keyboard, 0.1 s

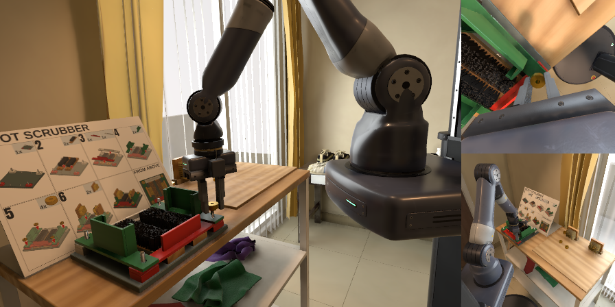R -56 245 616, 0 100 0, 87 0 50, 28. Base. Camera 314, -1 20 98, 100 6 0

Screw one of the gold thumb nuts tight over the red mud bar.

> x27
